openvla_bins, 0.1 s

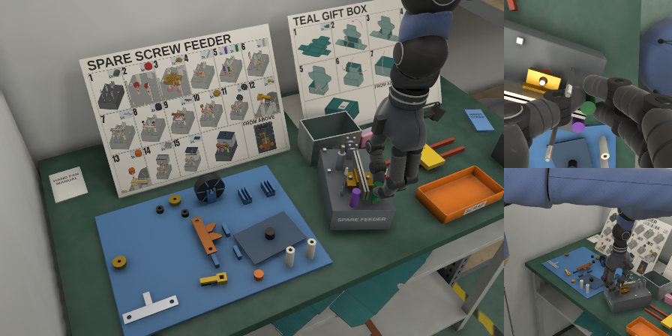R 249 25 856, -3 76 65, 28 63 -73, 2, tips 0 -14 176, 15 4 175, -15 16 178. Base. Camera 734, 0 -73 -69

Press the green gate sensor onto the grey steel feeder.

128 128 129 128 128 128 1 128 128 128 128 128 128 128 128 128 128 128 128
